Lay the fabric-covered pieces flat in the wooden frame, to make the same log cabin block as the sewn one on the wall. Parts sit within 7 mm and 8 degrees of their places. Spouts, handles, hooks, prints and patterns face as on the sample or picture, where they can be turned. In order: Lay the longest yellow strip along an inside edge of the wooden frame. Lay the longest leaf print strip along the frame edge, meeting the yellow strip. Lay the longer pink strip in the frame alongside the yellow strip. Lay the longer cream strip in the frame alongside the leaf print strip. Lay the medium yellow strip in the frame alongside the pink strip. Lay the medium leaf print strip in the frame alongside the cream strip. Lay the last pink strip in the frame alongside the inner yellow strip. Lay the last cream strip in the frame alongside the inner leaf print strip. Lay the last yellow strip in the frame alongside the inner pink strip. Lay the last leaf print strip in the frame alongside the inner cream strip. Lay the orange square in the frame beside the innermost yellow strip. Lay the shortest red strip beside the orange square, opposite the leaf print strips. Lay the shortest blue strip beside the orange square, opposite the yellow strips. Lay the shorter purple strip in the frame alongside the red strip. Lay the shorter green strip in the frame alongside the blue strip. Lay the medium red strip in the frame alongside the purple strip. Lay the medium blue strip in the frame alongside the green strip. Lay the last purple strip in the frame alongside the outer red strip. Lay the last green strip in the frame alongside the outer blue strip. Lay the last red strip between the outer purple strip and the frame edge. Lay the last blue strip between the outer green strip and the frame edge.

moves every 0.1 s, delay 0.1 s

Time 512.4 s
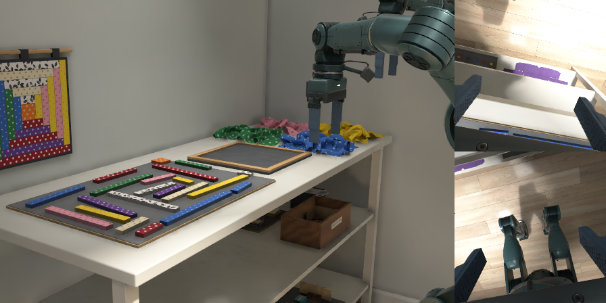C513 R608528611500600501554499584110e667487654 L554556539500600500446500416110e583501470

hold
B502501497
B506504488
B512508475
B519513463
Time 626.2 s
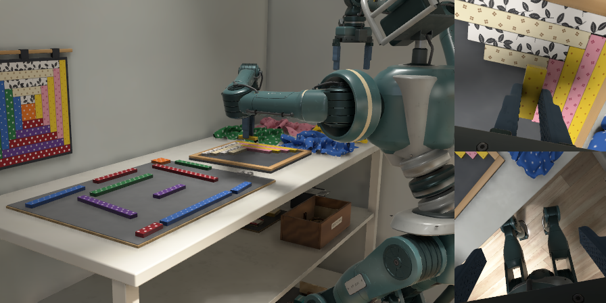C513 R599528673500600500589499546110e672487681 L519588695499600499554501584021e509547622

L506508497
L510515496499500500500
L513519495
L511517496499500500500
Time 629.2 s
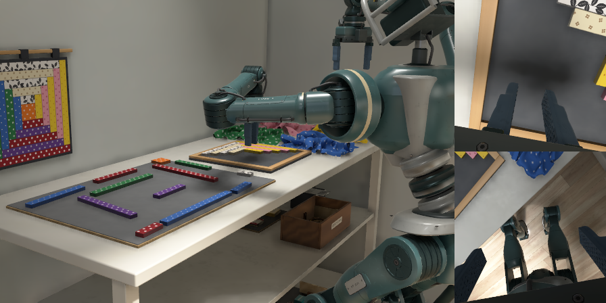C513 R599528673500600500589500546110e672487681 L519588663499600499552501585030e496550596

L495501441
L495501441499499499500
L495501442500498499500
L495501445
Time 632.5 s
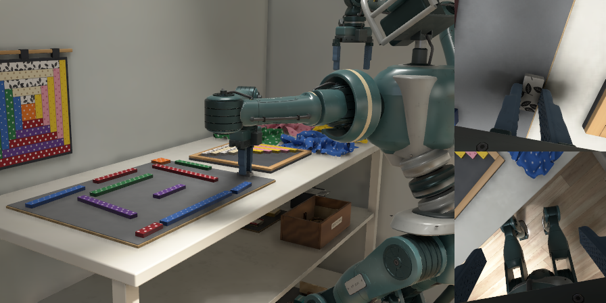C513 R599528673500600500589499546110e672487681 L514599620500600499552501586021e499544547

L499477512500490500500
L499482520500485500500
L500489526500482500500
L500494530500481500500e490506534
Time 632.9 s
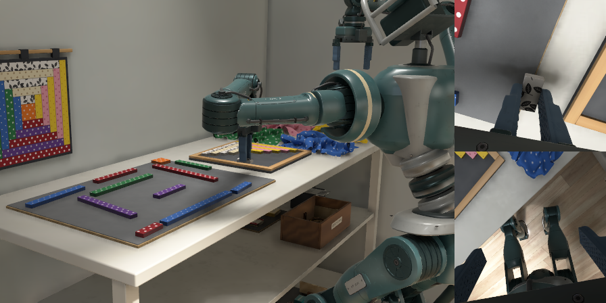C513 R599528673500600501589499546110e672487681 L514590625500600499540501592021e497545552

L499497530500481500500e492502532
L499498530500481500500e494503532
L499500530500480500500
L499500531501480501500
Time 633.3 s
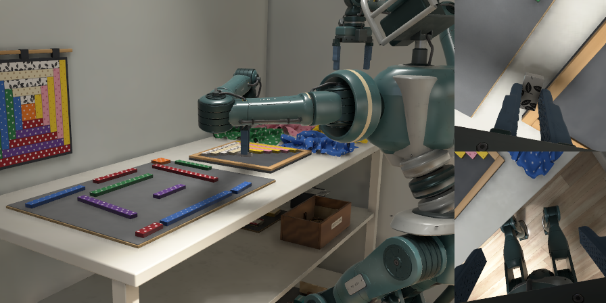C513 R599528673500600501589499546110e672487681 L514588639500600499510501599021e493548570

L499500531501481501500
L499500530500481500500
L499500530500481500500
L499500530500481500500
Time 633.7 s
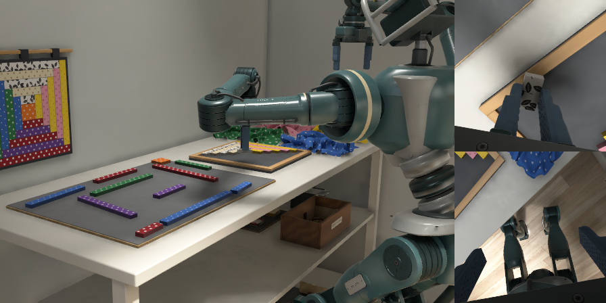C513 R599527673500600501589499546110e672487681 L514588650500600499485501599021e493549580

L499500530501481500500
L499500531501481500500
L500500531500481500500
L500500531500481501500
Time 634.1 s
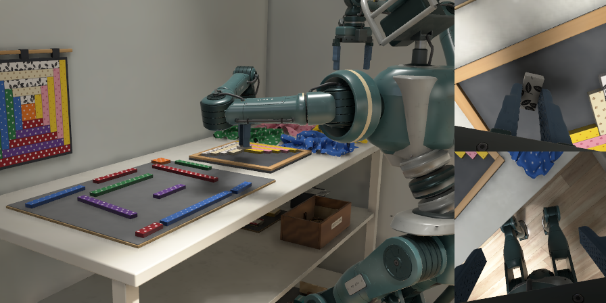C513 R599528673500600501589499546110e672487681 L514588663500600499459501591021e495550592

L499500530500481501500
L499500530501481500500
L499500530500481500500
L499500529500481500500
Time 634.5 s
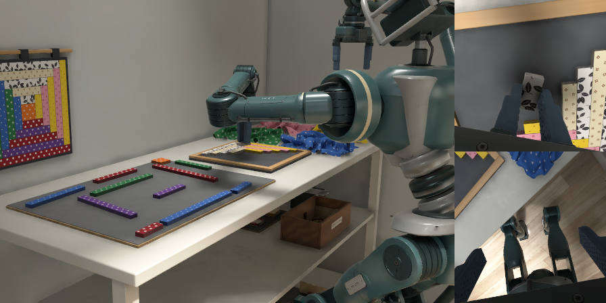C513 R599528673500600501589499546110e672487681 L514588677500600499433501574021e500550607

L499499528500482501500
L500500523501485500500
L500500517501489500500
L499500509
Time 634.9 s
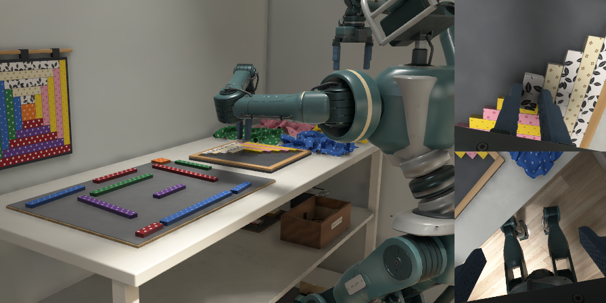C513 R599528673500600501589499546110e672487681 L515588686499600499418500558021e504549614

hold
L500500500500500500500
hold
hold
L500504500
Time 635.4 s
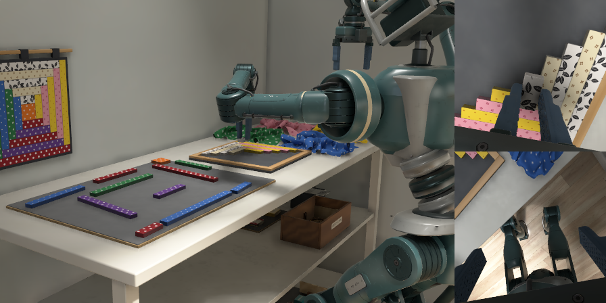C513 R599528673500600500589499546110e672487681 L515588689499600499416500554021e505549616

L500509500
L500515501
L500518501
L500516501500500499500
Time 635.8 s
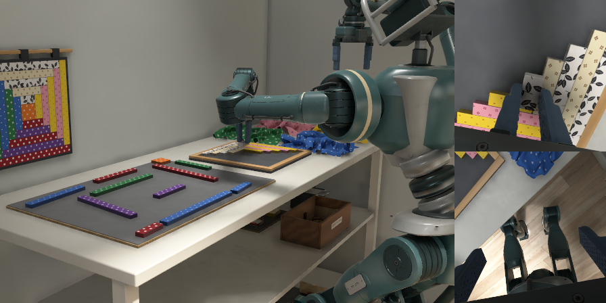C513 R599528673500600500589499546110e672487681 L515594689500600499416500554021e505552616

L500512500
L500509500
L500507500
L500505502
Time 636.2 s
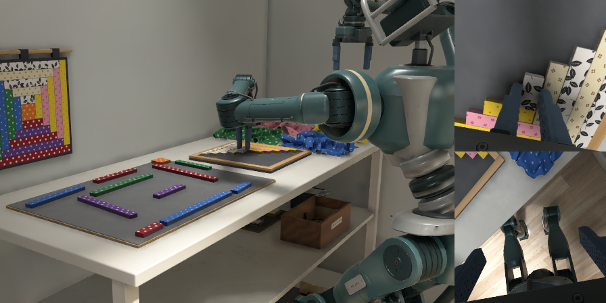C513 R599528673500600500589499546110e672487681 L515597689500600499416501554021e505553615

L500503504
L499502504
L499500503
L500500502
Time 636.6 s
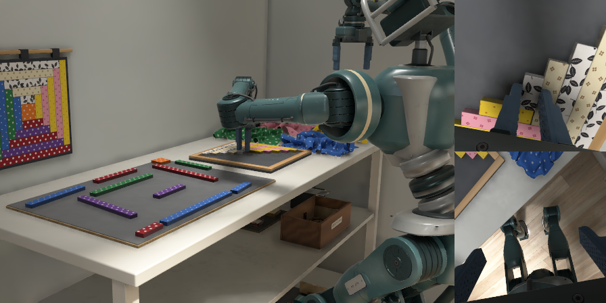C513 R599528673500600500589499546110e672487681 L514599690500600499416501554021e505554616

L500500501500500500510
L500500501500500500505
hold
hold
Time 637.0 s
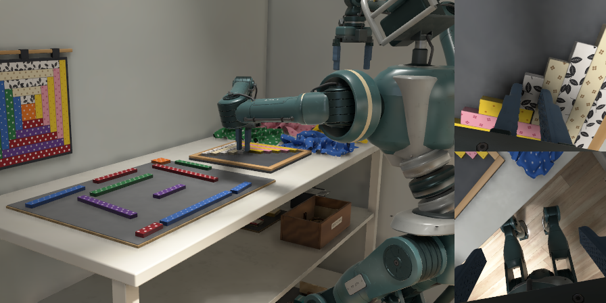C513 R599527673500600500589499546110e672487681 L514599691500600499416501554021e506554617

hold
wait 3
L500492499500500500526
L498483498
L486476492500501500500
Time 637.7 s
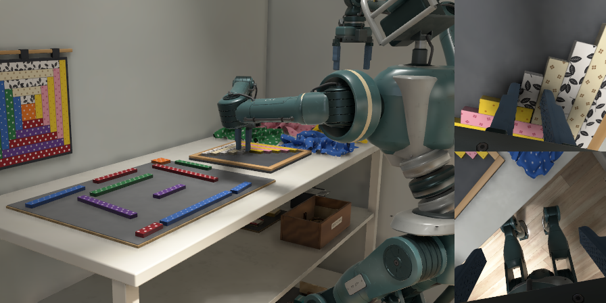C513 R599528673500600500589499546110e672487681 L514598691500600499416501554029e506553617

L473476484500502501500
L460483476500502501500
L453492472500502500500
L449499470500503500500
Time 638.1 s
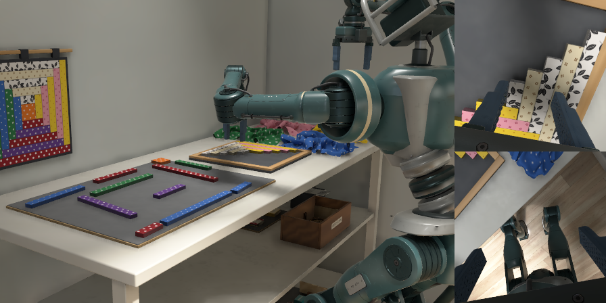C513 R599528673500600500589499546110e672487681 L505589685500600499417500555052e502549612

L449500470500503500500
L449500470500503500500
L449500471
L449500471500502501500
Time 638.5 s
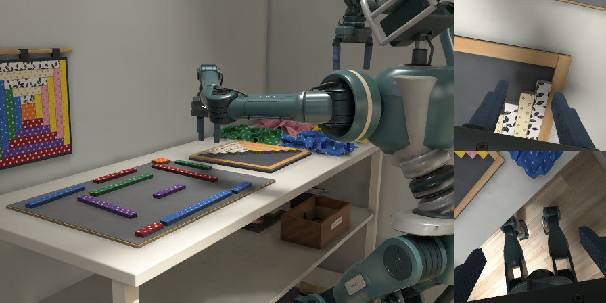C513 R599528673500600500589499546110e672487681 L483588673500600499419501559052e498548601

L449500470500503501500
L450500471500503501500
L452501472500503501500
L461501478
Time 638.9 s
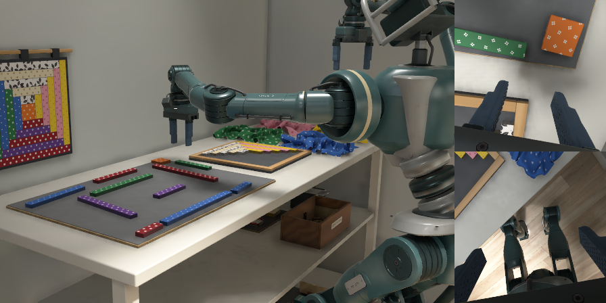C513 R599527673500600500589499546110e672487681 L459588661500600499421501562052e496546597

L472500483500501500500
L485500492500501500500
hold
hold
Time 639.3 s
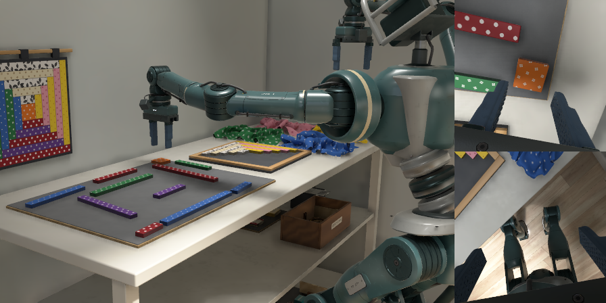C513 R599528673500600500589499546110e672487681 L449588655501600499423501564052e497544598

hold
L500505499
L500511499
L500519498
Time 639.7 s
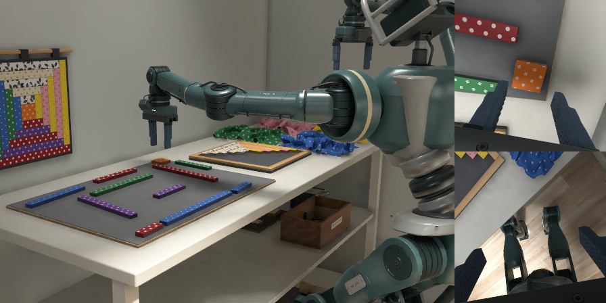C513 R599528673500600500589499546110e672487681 L449590655500600499423501563052e496545598

L501524498
L501522498
L501515499
L500507500500499500500
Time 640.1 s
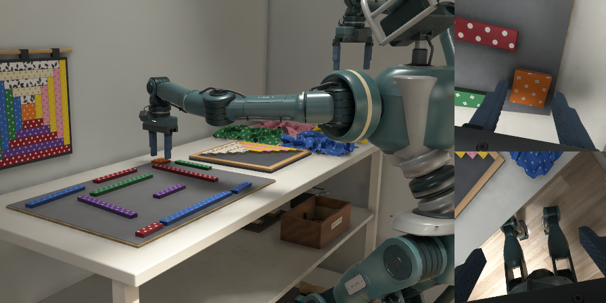C513 R599528673500600500589499546110e672487681 L449598654500600499423501564052e496549596

hold
hold
L500500500500500500487
hold
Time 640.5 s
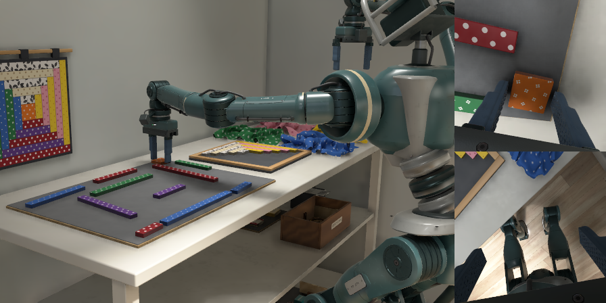C513 R599528673500600500589499546110e672487681 L449599654500600499422501563052e496549596

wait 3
L500500500500500500495
hold
hold
L500492500
L501483501500501500500
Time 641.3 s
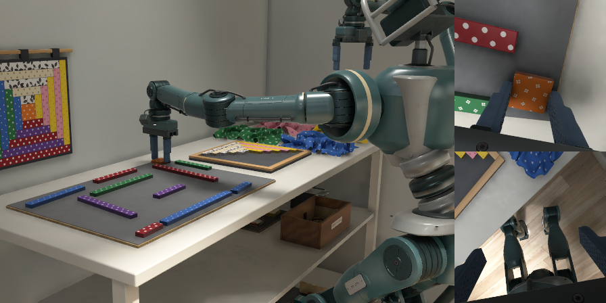C513 R599528673500600500589499546110e672487681 L449599654500600499422501563043e496549596

L508477503500506500500
L516476506500512500500
L524482509500516500500
L530489512500518500500
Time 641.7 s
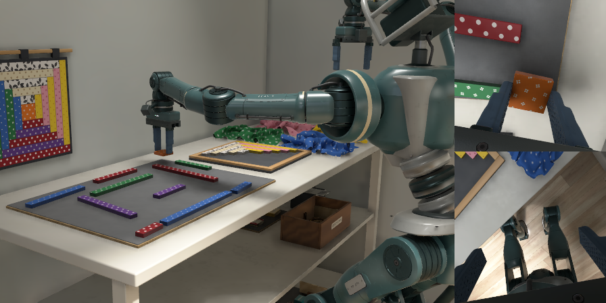C513 R599528673500600500589499546110e672487681 L452591655500600499428501569043e496547595

L533496513500520500500
L533498513500520499500
L534499513500520499500e500500497
L534500514500520500500e500499499
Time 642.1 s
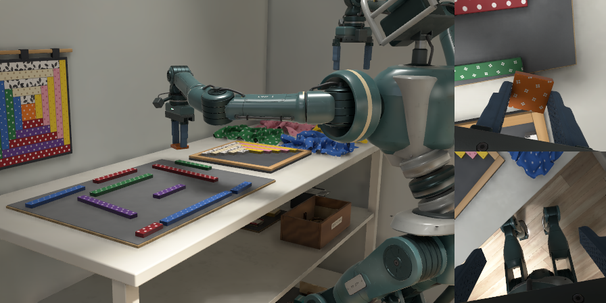C513 R599528673500600500589499546110e672487681 L465588660500600499449501586043e495547592

L534500514500520500500
L534500514500520499500
L534499513500520500500
L534500513500519500500
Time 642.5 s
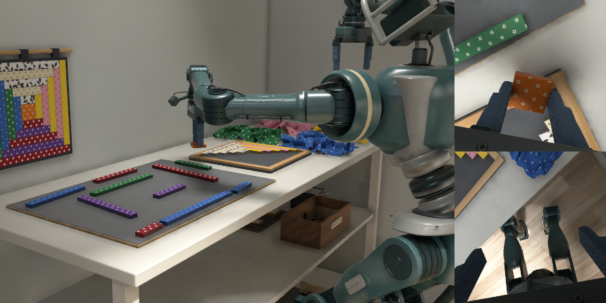C513 R599528673500600500589499546110e672487681 L479588665500600499476501597043e495547593

L533500513500519500500
L533500514500520499500
L534500514500520499500
L534500513500520500500
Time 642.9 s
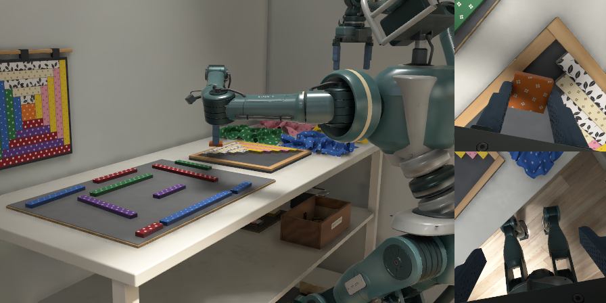C513 R599528673500600500589499546110e672487681 L495588671500600499508501600043e497548598

L534501513500520500500
L533501513500520500500
L533500513500519500500
L531499513500518500500
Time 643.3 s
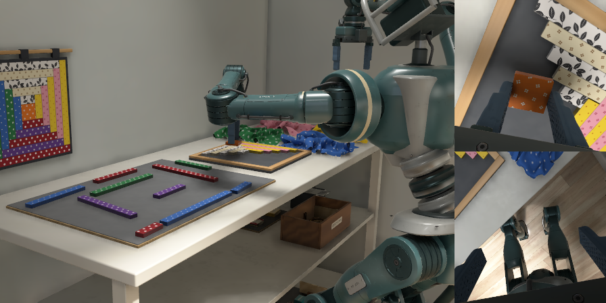C513 R599528673500600500589499546110e672487681 L508588675499600499532501595043e498548602

L526499511500515499500
L519500508500511499500
L510500504500506500500
hold
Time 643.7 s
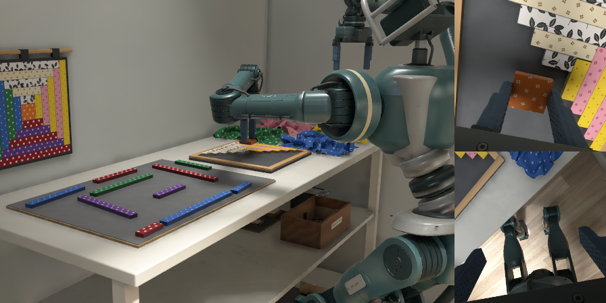C513 R599528673500600500589499546110e672487681 L519588680500600499553501585043e501549609

hold
hold
L501504502
L502509506
L504514510
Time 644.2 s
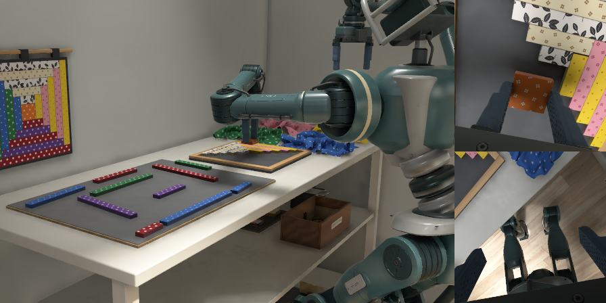C513 R599528673500600500589499546110e672487681 L520589680499600499554501584043e501549609

L505517513
L504516511
L502512506
L501509502500500500500
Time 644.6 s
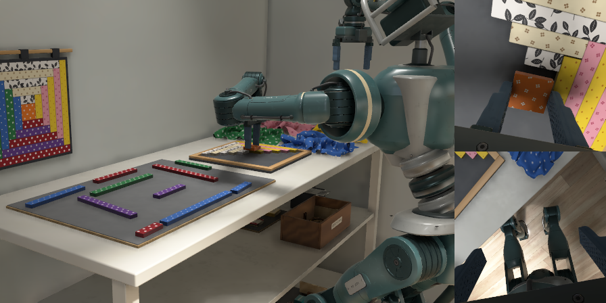C513 R599528673500600500589499546110e672487681 L522595684499600499554501584043e503552613

L501508501
L500506503
L498503504
L498501504
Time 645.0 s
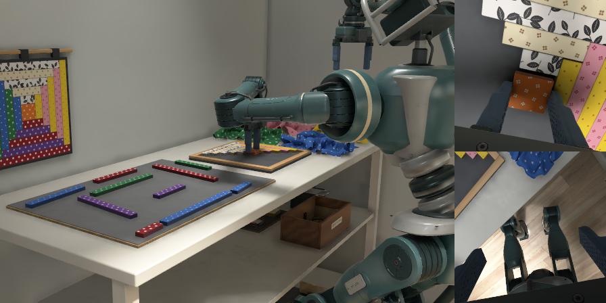C513 R599528673500600500589499546110e672487681 L522598685499600499554502584043e504553614

hold
L500500501
L500500501500500500510
L500500501500500500505
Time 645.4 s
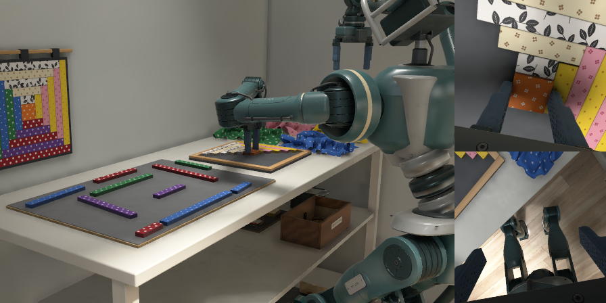C513 R599528673500600500589499546110e672487681 L521599686499600499554502584043e504553614

hold
hold
hold
hold
L500492499500500500482
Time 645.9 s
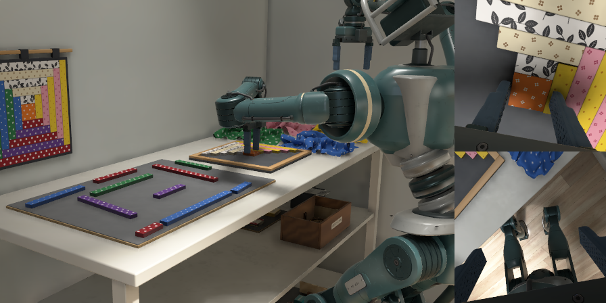C513 R599528673500600500589499546110e672487681 L521599686499600499554502584048e504553614

L499484497500501500500
L496477487500504500500
L492478473500507500500
L487483459500510500500
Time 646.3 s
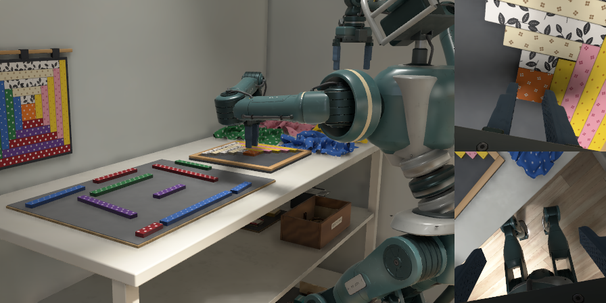C513 R599528673500600500589499546110e672487681 L521593684499600499556502583030e503551613

L484492450500512500500
L484498446500513500500
L484500446499514500500
L484500446499514500500
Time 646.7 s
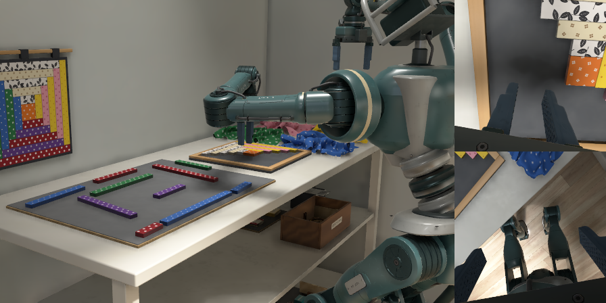C513 R599528673500600500589500546110e672487681 L514588666499600500568501573030e496549594

L483501446499513500500
L483501446500513499500
L483500446500513499500
L484500446500514500500
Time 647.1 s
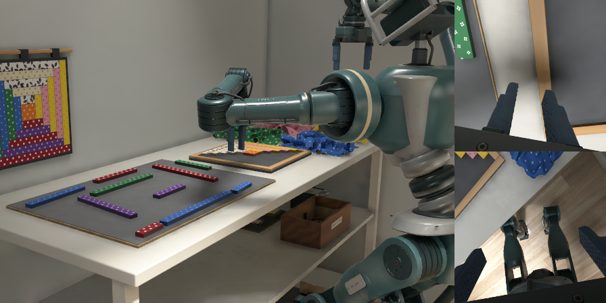C513 R599528673500600500589500546110e672487681 L506589644499600499581501558030e493548571

L484500447499514500500
L484500447499513500500
L483500447500513500500
L483500446500513500500
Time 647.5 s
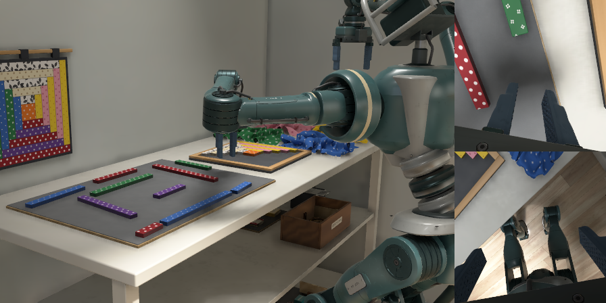C513 R599528673500600500589500546110e672487681 L499589621499600499591501542030e499543547

L483500447500513500500e531491453
L484500447499514500500
L484500447500514500500
L483500446499514500500
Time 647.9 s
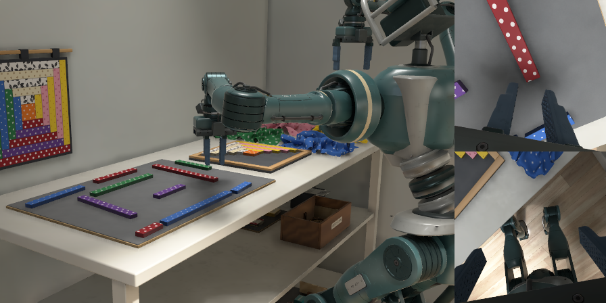C513 R599528673500600500589500546110e672487681 L491589599500600500597500524030e511539527

L483500446499513500500
L483500446499513500500e532498475
L483500447500514500500
L482500447500514500500
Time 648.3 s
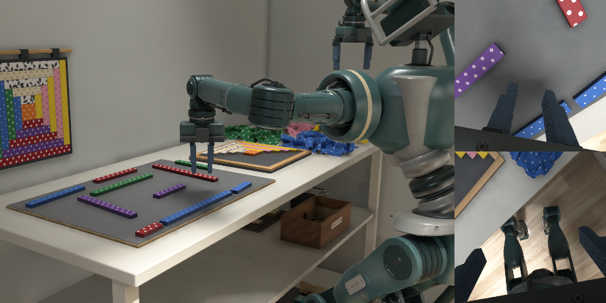C513 R599527673500600500589499546110e672487681 L483589577500600499600500505030e524536514

L483500446500514501500
L483500446499514501500
L483500447499514501500e516502492
L482500447499513500500e512505494
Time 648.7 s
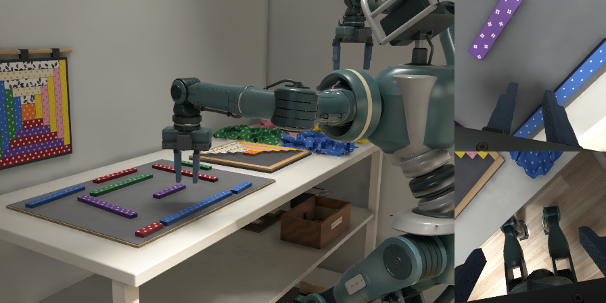C513 R599528673500600500589499546110e672487681 L475589555500600500599500485030e534535507

L482500447500513500500
L483500446500514500500
L483500446499514500500
L484500447499513500500
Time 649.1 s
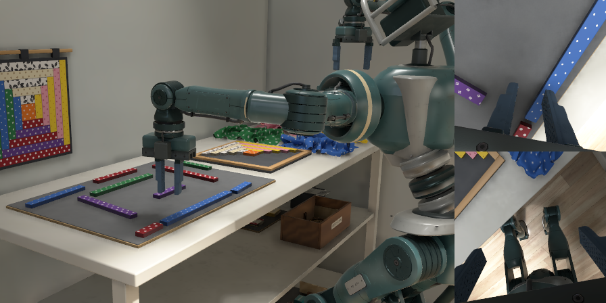C513 R599527673500600500589500546110e672487681 L467589533500600500594500467030e538536506

L484500451499513501500
L487500460499511501500
L490500471499508500500
L495500485
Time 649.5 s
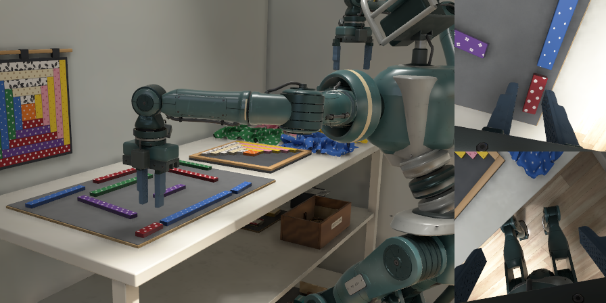C513 R599527673500600500589499546110e672487681 L461589513500600499587500451030e536536506

hold
hold
hold
L500506499
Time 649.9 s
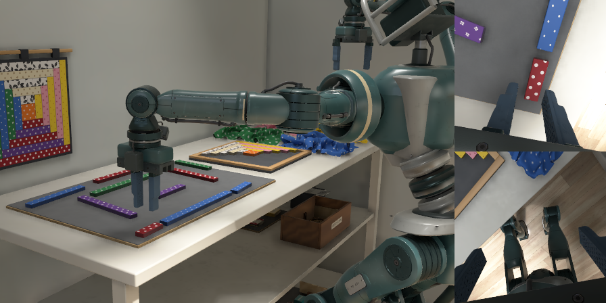C513 R599528673500600500589499546110e672487681 L459589509500600499585499448030e535536507

L501512498e501508499
L503519497
L504524497
L503521498
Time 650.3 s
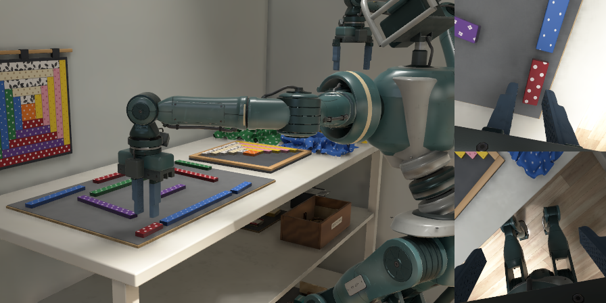C513 R599528673500600500589499546110e672488680 L460594508500600499585499448030e536539506

L501516499
L500508500
hold
hold
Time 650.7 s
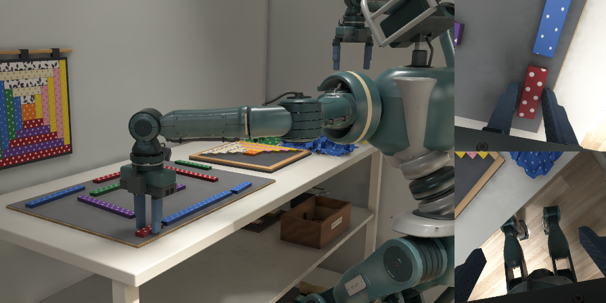C513 R599527673500600500589499546110e672488680 L461600508500600499585499448030e536540506

L500500500500500500487
hold
hold
hold
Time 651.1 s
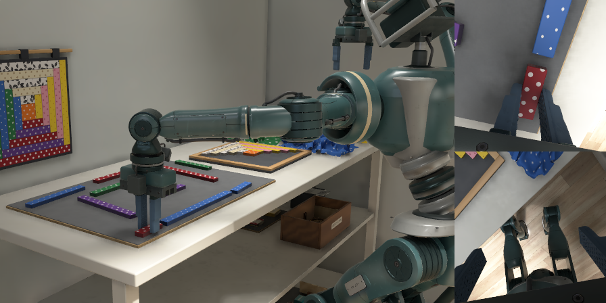C513 R599528673500600500589499546110e672488680 L461600508500600499585499448021e536540506

hold
L500499500500500500495
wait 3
L500493500
L501484502
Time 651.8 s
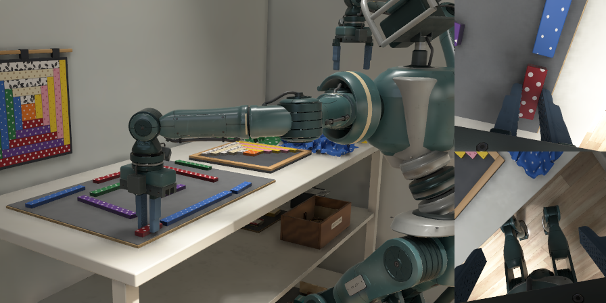C513 R599528673500600500589499546110e672488680 L461600508500600499585499448021e536540506

L505475511
L509472523
L514479538
L518490548e511498496
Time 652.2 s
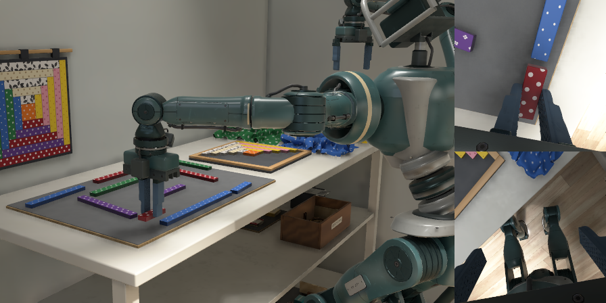C513 R599528673500600500589499546110e672488680 L463591512500600499585499448021e538536506

L520497553
L520499554
L520500553
L519501553e494502502
